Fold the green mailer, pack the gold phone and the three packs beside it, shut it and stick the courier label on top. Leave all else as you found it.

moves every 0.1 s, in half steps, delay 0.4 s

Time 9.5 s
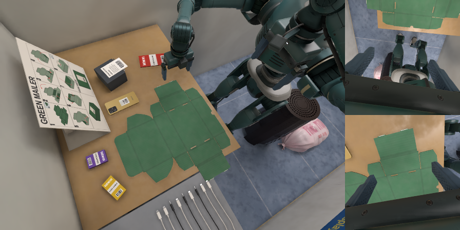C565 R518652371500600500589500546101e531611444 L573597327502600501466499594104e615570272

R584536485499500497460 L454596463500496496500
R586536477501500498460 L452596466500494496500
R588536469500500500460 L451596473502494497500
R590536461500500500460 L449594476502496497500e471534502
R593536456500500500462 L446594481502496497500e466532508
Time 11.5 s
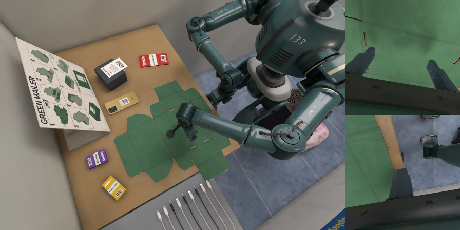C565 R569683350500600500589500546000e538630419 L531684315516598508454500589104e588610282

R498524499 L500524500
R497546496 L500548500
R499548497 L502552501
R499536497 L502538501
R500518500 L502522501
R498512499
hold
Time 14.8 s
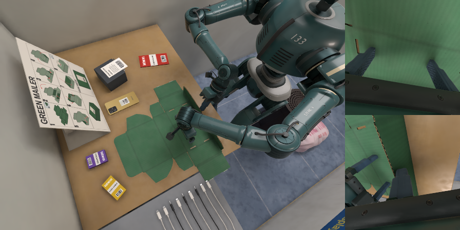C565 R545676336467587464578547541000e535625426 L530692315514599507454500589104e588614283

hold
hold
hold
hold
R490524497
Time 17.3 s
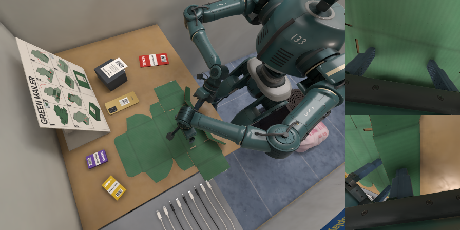C565 R543678342472588461573546551000e533623435 L530692315514599507454500589104e588614283

R512512552510472483500
R503520552508472482500
R495526550508474482500
R490526543507478483500
R490520531505484487500
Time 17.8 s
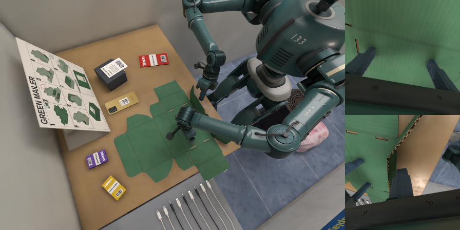C565 R549677355494594466562530572000e532620448 L530692315514599507454500589104e588614283

R491512516502490492500
R495506504
hold
hold
hold
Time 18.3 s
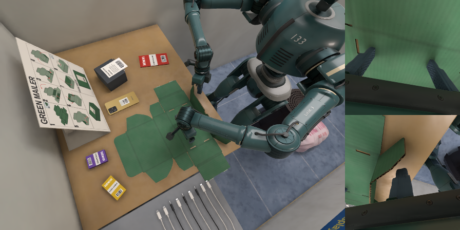C565 R549682367514595472550518585000e534622456 L530692315514599507454500589104e588614283

hold
R495504497
hold
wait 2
R469502515498486503500 L503528502502500497500
R441504527495470509500 L503526502
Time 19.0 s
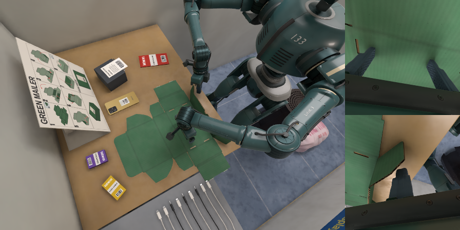C565 R548683367514595472549517585000e534622456 L530692315514599507454500589104e588614283

R426502518494464510500
R424502501494464510500
R429502479495464509500
R437504460495464509500
R453502441494464510500
R469504432494464510500
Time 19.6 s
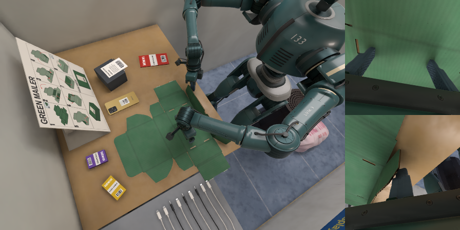C565 R537683371514595472530523593000e534621460 L530691315514599508454500589104e588614283

R492508429496464511500
R509514431494466510500
R529518440494466510500
R541518452494464510500
R546516466494464510500
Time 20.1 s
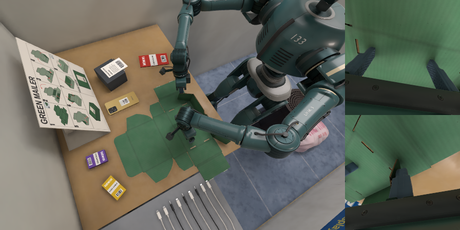C565 R525683358515595473495528596000e532622444 L530691315514599508454500589104e588614283

R544514479494468510500
R537510491496480507500e500498496
R527504497e498494499
R513502501
R505502498499500497500
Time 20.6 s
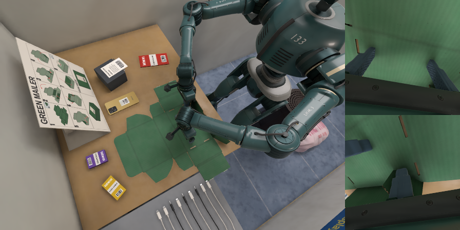C565 R534687345514595473462530587000e533624434 L530691315514599508454500589104e588614283

hold
R495502497
R476498494
R455492486
R435486477
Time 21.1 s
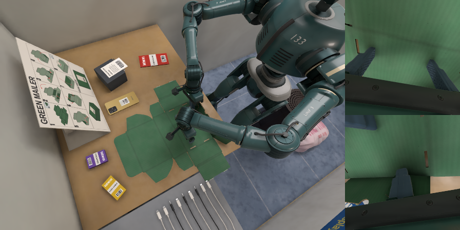C565 R539687345514595472456531584000e533623434 L530691315514599508454500589104e588615283

R423482478502500501500
R409486495509500505500
R398494519516500509500
R394500535519500511500
R395504544523500513500
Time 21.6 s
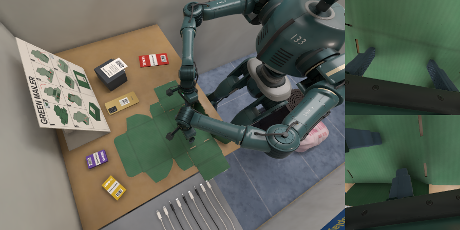C565 R529685341514595473456531584000e533622429 L530691315514599508454500589104e588615283

R398504551524500514500
R405508552523500513500
R426524543517500510500
R449540529512500507500
R474544513
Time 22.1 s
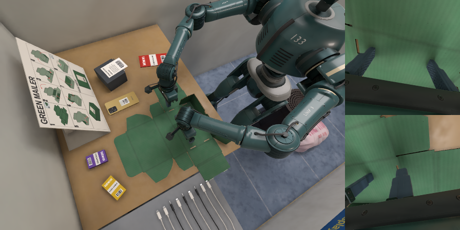C565 R503683349506599488454513588000e534618420 L530691315514599508454500589104e588615283

R489538503
R496522500
hold
R498512499
hold
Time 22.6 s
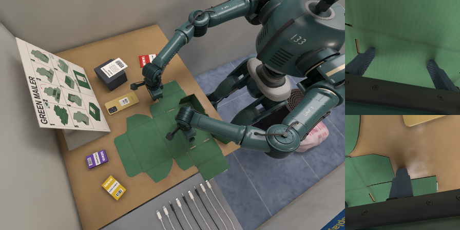C565 R489690358500600500454501589000e538621413 L530691315514599508454500589104e588615283

R499510497
R500506491
R504502484
R507502479
R505502482
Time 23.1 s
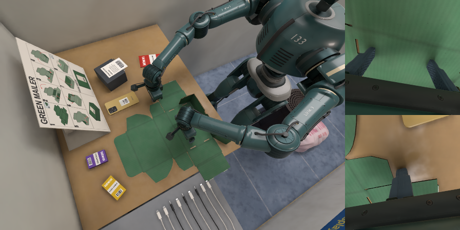C565 R489691358500600500454500589000e538621413 L530691315514599508454500589104e588615283

R501500489
R501496489500500500500
R501486489
R502478488
R504470484
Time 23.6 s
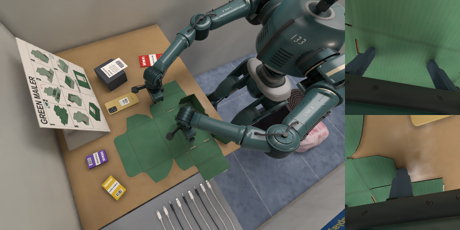C565 R490690355500600500454500589000e539621410 L530691315514599508454500589104e588615283

R507464479
R511464472
R514466467
R517474461
R518482455497500498500
